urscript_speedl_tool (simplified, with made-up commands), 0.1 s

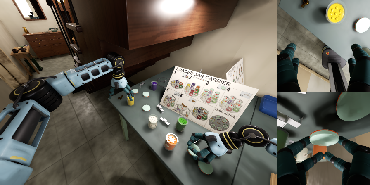R 250 490 181, -63 77 12, -19 0 -98, 51, tips 18 -32 131, 19 35 131, -19 8 125, -19 -8 125. L -108 393 441, 0 100 0, 99 0 -16, 112, tips 19 66 131, 19 -66 131, -19 -66 131, -19 66 131. Base. Head 9 40. Camera 548, 0 64 77, 100 0 0

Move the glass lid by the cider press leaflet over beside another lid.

right: speedl(in_tool([0.038, 0.007, 0.051, 0.00, 0.00, 0.00]), a=5)
right: rq_move(173)
right: set_thumb([0.000, 0.000, 0.000])
right: set_index([0.000, 0.000, 0.000])
right: set_middle([0.000, 0.000, 0.000])
right: set_ring([0.000, 0.000, 0.000])
left: speedl(in_tool([0.000, 0.000, 0.000, 0.00, 0.00, 0.00]), a=5)
left: rq_move(0)
left: set_thumb([0.000, 0.000, 0.000])
left: set_index([0.000, 0.000, 0.000])
left: set_middle([0.000, 0.000, 0.000])
left: set_ring([0.000, 0.000, 0.000])
set_base([0.000, 0.000, 0.00])
set_head([0.00, 0.00])
